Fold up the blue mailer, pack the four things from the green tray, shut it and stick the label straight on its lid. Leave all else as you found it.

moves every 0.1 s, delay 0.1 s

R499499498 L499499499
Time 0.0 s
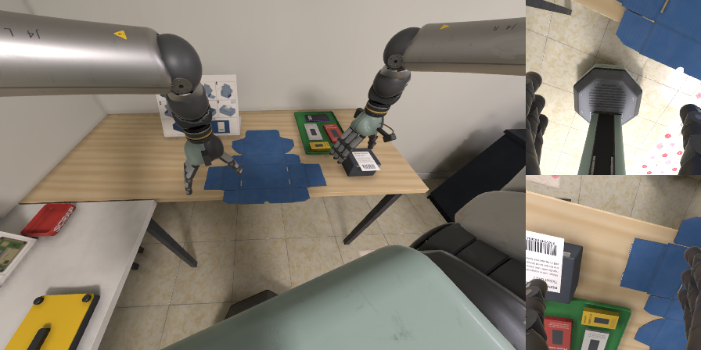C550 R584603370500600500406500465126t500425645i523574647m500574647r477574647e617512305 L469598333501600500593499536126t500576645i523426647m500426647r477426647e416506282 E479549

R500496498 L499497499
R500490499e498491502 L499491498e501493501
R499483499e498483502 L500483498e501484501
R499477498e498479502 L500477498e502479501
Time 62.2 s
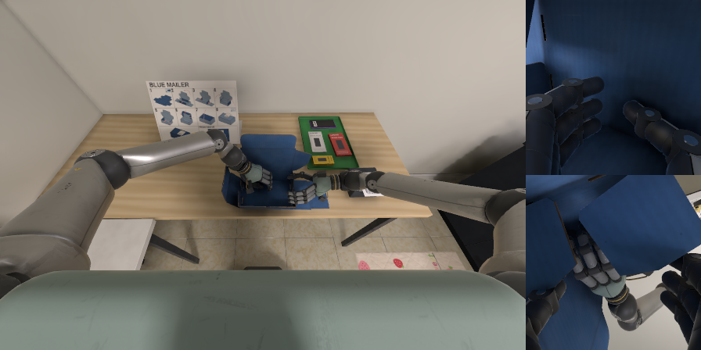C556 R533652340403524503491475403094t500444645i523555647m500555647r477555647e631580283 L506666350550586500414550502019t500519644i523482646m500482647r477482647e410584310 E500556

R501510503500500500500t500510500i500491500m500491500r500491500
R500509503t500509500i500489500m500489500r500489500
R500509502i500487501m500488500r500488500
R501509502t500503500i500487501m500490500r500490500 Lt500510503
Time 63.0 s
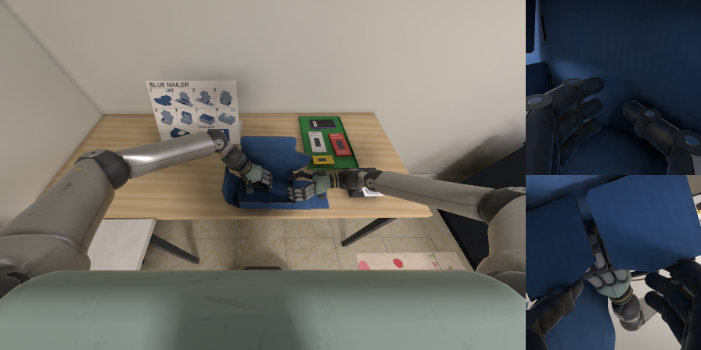C556 R534653343403524503491478403060t500461645i523543647m500539647r477539647e630581285 L506667350551586500414551502019t500519644i523482646m500482647r477482647e410584310 E500556

R500511500
Rt500500499i500499500
R501511498499501500500t500509498i500495499m500494499r500494499
R501512497t500513497i500492499m500491499r500491499
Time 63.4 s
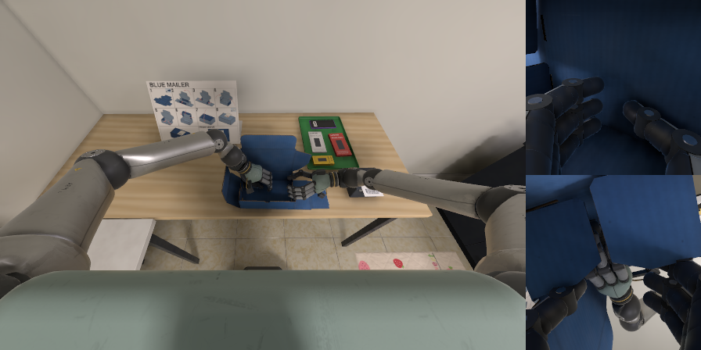C556 R534653344403524503492479403055t500464645i523541647m500537647r477537647e629582286 L506666350551586500414551502019t500518645i523482646m500482647r477482647e410584310 E500556

Rt500507499i500493500m500494499r500494499 Lt500511503
R501510496500500500500t500500501i500494500m500499500r500499500
R501510496t500494501i500496500m500503500r500503500
Rt500492502m500504501r500504501
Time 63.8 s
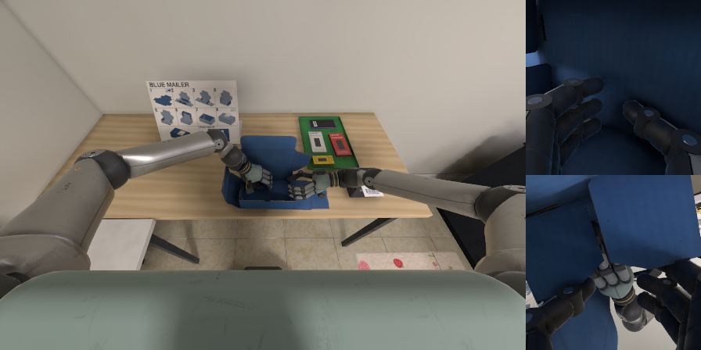C556 R534653344403524502492476403039t500473643i523537646m500531646r477531646e629582286 L506666350550586500414550502019t500518645i523482646m500482647r477482647e410584310 E500556

Ri500498501m500504501r500504501
Rt500492502 L499501498
R501512497500501500500t500492501i500499501m500502500r500502500 L499492496
R501513497499501500500t500492501 L499478493501500500500
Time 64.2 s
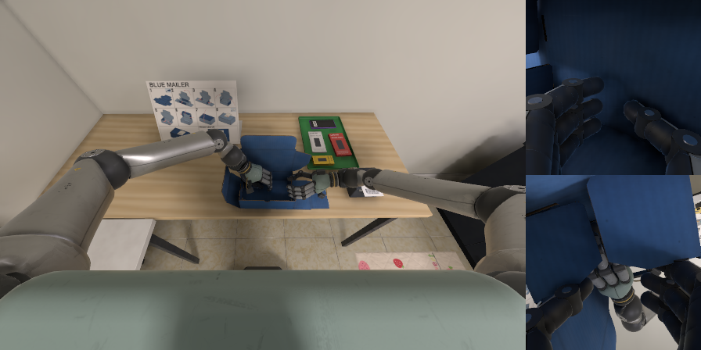C556 R534653344403524502492477403046t500471644i523537646m500535647r477535647e629582286 L506666349550586500414550502021t500520645i523482646m500482647r477482647e410584310 E500556

R501513497498501500500i500499500 L499457492506500500500t500504501
R501514497t500491501m500501500r500501500 L500445491510500500500t500495498
R501515497498502499500 L503440491512500499500t500492498e482475499
R502516498 L508442494512500499500t500493498e490474503
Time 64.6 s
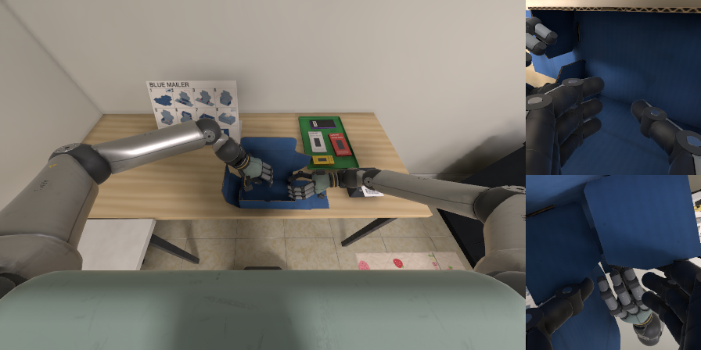C556 R534653344403523502492475404046t500472644i523537647m500536647r477536647e629582286 L506647346550586510414550507026t500526647i523482646m500482647r477482647e404578309 E500556

R503516497498501500500 L515442499512501500500
L521443502512501500500
L523443503513500500500
R502515497498501499500 L520451502511500500500
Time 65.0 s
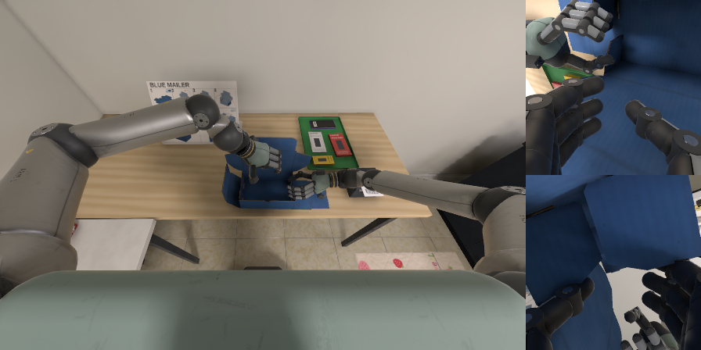C556 R534654344403523503491474404046t500472643i523538646m500536647r477536647e628583286 L513621346551582525414548517021t500521645i523482646m500482647r477482647e403567313 E500556

L512472501506500500500
hold
hold
hold
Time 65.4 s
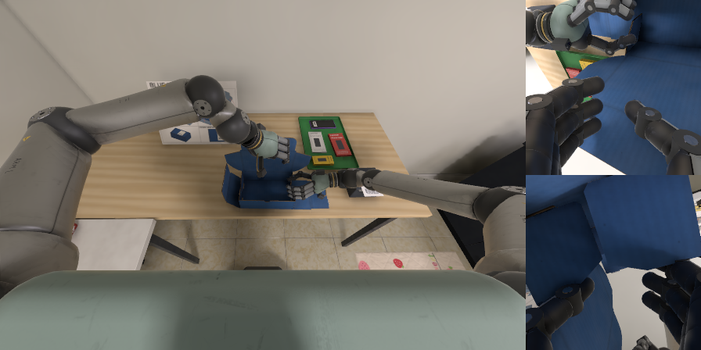C556 R533654344403523503491475404046t500472643i523538646m500536647r477536647e628583286 L517611346551580532414547521021t500520645i523482646m500482647r477482647e408560316 E500556

hold
hold
L501501502
hold
hold
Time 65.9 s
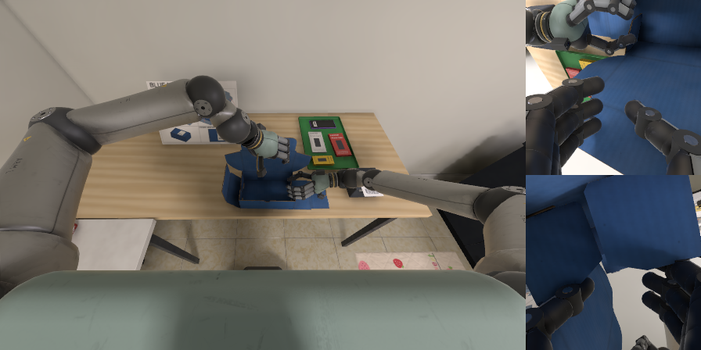C556 R533654344403524503491475404046t500472643i523538646m500536647r477536647e628583286 L517611347551580532414547521021t500520645i523482646m500482647r477482647e408561316 E500556

hold
L499506511
L499510521499500500500
L499507524e502500501
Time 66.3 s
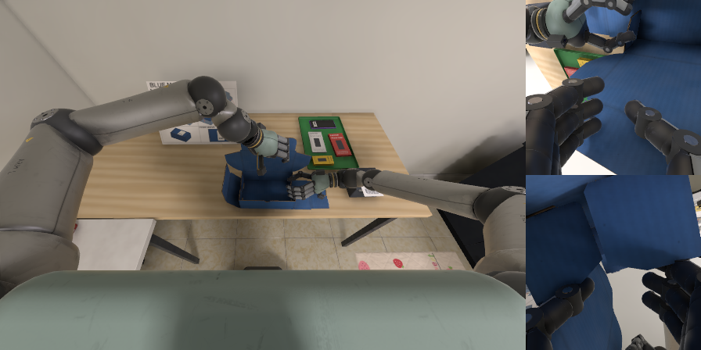C556 R533654344403524503491475404046t500472643i523538646m500536647r477536647e628583286 L517612349551580532414547521021t500520645i523482646m500482647r477482647e408561316 E500556

L500502522
L500501523
L500502524
L500503525
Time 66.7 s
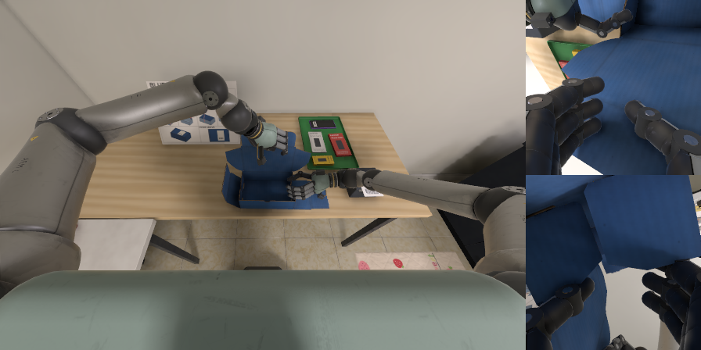C556 R533654344403524503491475404046t500472643i523538646m500536647r477536647e628583286 L517615360551580531414547521021t500520645i523482646m500482647r477482647e410561317 E500556

L500504525r500501500
L500506525
L501507523
L500504514
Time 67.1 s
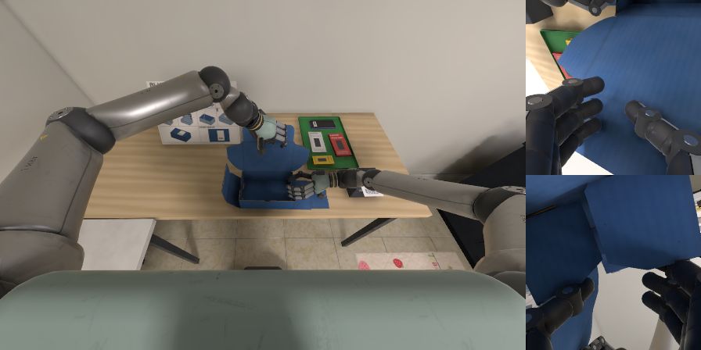C556 R533654344403524503491475404046t500472643i523538646m500536647r477536647e628583286 L517617370551580531414547521021t500520645i523482646m500482647r477482647e413562318 E500556

L500501502
L499495481
L499490462
L498492457e487497495
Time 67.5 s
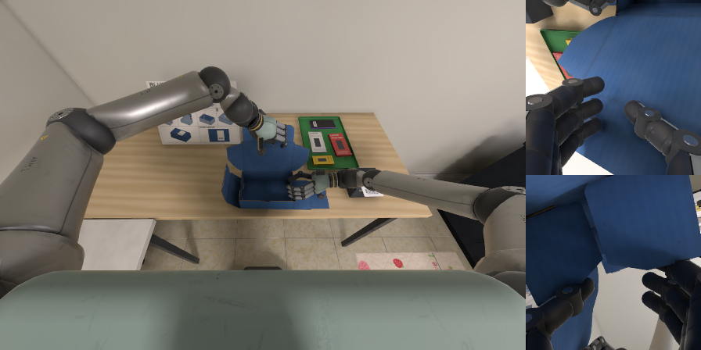C556 R533654344403523503491475404045t500473643i523538646m500536647r477536647e628583285 L517616369551580531414547520020t500520645i523482646m500482647r477482647e413562318 E500556

L495498462499500500500e488497495
L474505475494500499500
L452510485489501499500
L440511490487501498500
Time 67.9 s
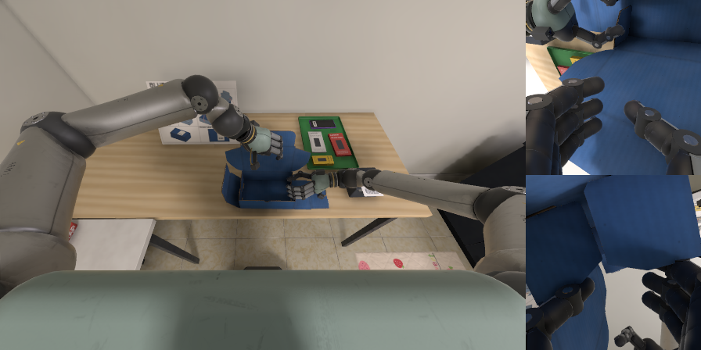C556 R533654344403523503491474404045t500473643i523538646m500536647r477536647e628583286 L509615352551581527414548518020t500520645i523482646m500482647r477482647e404562314 E500556

L440511491487501497500
L440512490486501498500
L441513490486501498500
L443514492487500498500e473497472
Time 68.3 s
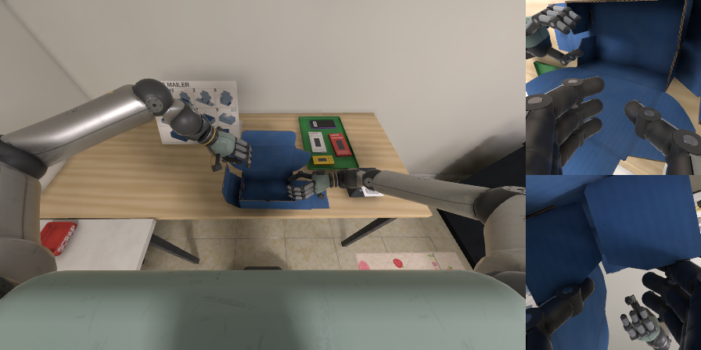C556 R534654344403524503491475404045t500473643i523538646m500536647r477536647e629582286 L484620348554583511416554509020t500520645i523482646m500482647r477482647e386563300 E500556

L442515494488500499500e478494476
L443519496492500502500
L446524498497500505500
L449530500500500506500
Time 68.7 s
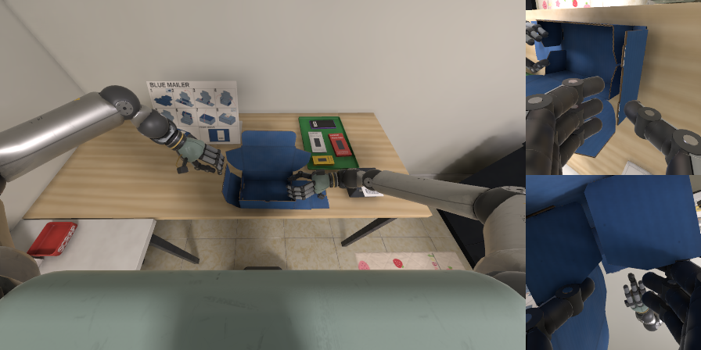C556 R534654344403524503491475404045t500473643i523538646m500536647r477536647e629583286 L458628345554584499416554501020t500520645i523482646m500482647r477482647e375562289 E500556

L453536501500500505500
L461544501500500503500
L470550501
L483551501500500500500
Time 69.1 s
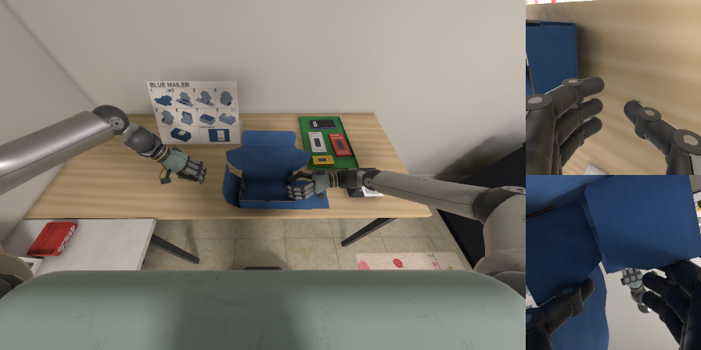C556 R534654345403524503491475404045t500473643i523538646m500536647r477536647e629583286 L439646345549587499413549502020t500520645i523482646m500482647r477482647e372564282 E500556

L494546500500500499500
L499528500
Le501500502
R503515497
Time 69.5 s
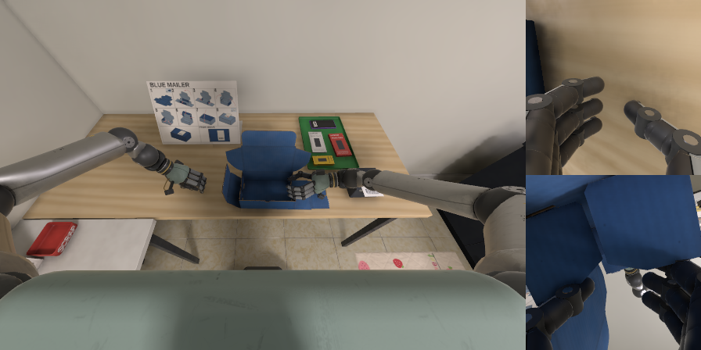C556 R534654344403524503491475404045t500473643i523538646m500536647r477536647e629583286 L436662345551586499414551502020t500520645i523482646m500482647r477482647e373571282 E500556

hold
L504500500500500500500
L518502499500500496500
R503514497499500500500 L533503498500500492500
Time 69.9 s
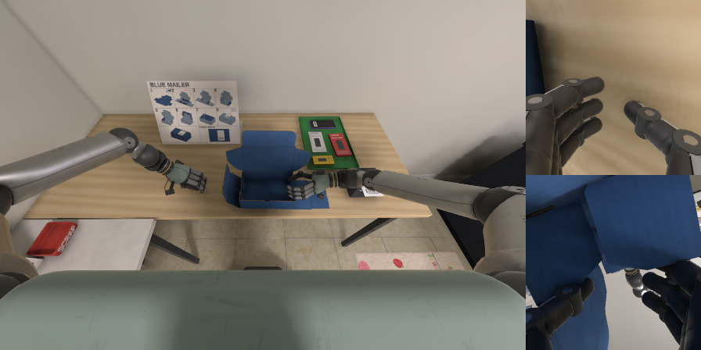C556 R534654345403524503491475404045t500473643i523538646m500536647r477536647e629583286 L436661345550586499414550502020t500520645i523482646m500482647r477482647e373570283 E500556

R503513497 L538502497500500491500
R503513497500500500500 L537500496500500489500
L533495496500500488500
L530491495500500488500
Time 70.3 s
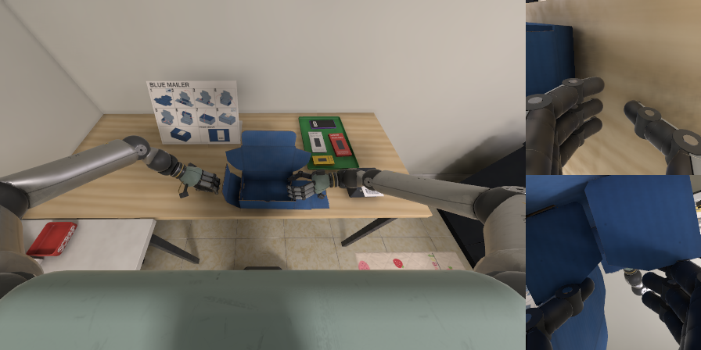C556 R534654344403523503491475403046t500472643i523538646m500536647r477536647e629582286 L453662343564577499423564502020t500520645i523482646m500482647r477482647e375575283 E500556

L529485495500500487500
L530480495499500485500
L529479497499500487500
L528481498500500490500r500499500
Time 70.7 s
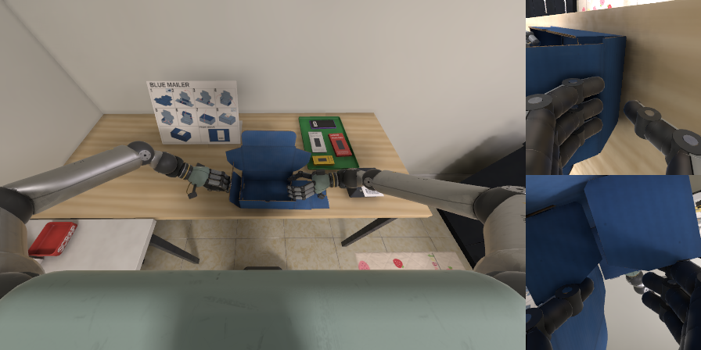C556 R534654344403524503492475403046t500472643i523538646m500536647r477536647e629582286 L466654341578563498437578501020t500520645i523482646m500482647r477483647e376578282 E500556

L527486500500500494500
L526493499500500498500
L522500500501500504500e508500512
L517506500500500509500
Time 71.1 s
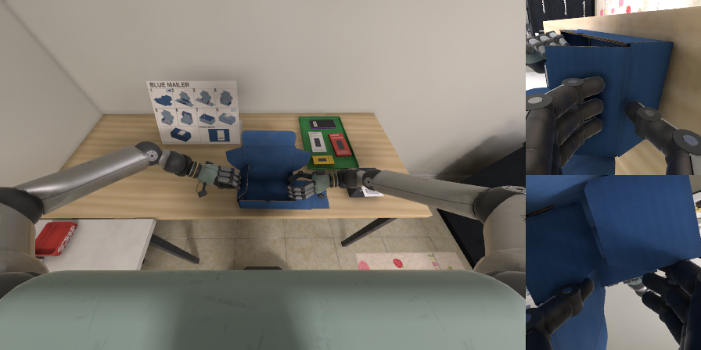C556 R534654344403523502492475403046t500472643i523538646m500536647r477536647e629582286 L478649341581558498442581501020t500520645i523482646m500482647r477483647e377581283 E500556

L511508500500500511500r500499500
L506508500500500511500r500499500
L505508500500500511500
L506510499500500511500
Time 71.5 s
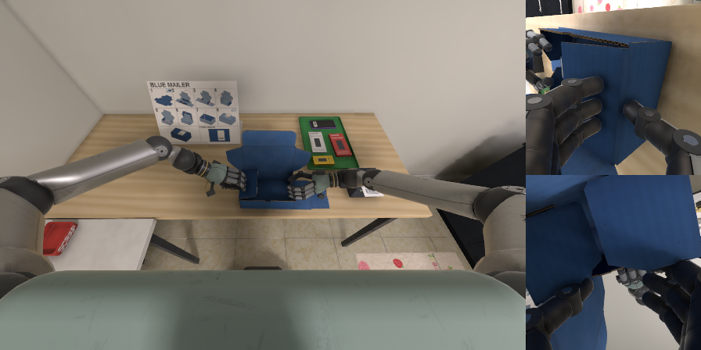C556 R534654344403524503491475403047t500472643i523538646m500536647r477536647e629582286 L481652341571570499430571501020t500519644i523482647m500481647r477481647e381579289 E500556

L507511499500500514500r500501500
L507512499500500518500
L507511499500501519500
L506511499500501519500
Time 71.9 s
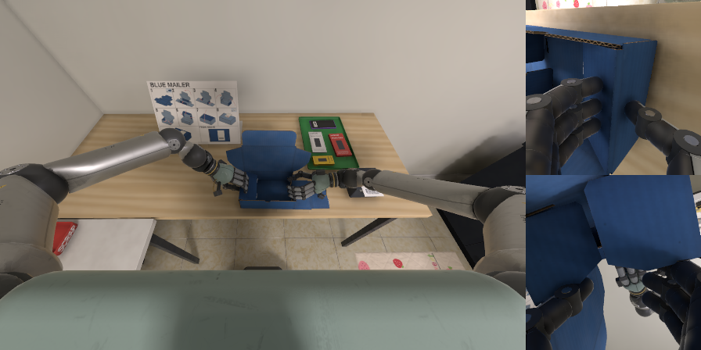C556 R534654344403524503492475403047t500471643i523538646m500536647r477536647e629583286 L482655341554584499416554501021t500520645i523482646m500481647r477481647e386578296 E500556

L505511499501500520500t500500501m500501499
L504510500501500520500
L503510500500500519500t500498500r500501500
L502511500500500519500m500501500e538489526
